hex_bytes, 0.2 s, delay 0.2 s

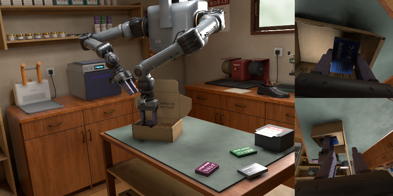R -100 307 1519, 51 82 -26, 43 2 90, 40. L -22 450 1389, 0 100 1, -90 0 43, 54. Base. Camera 1359, -2 22 97, 100 7 0

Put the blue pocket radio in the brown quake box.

8008008008008008009298018048B87FE8128004D2800800800
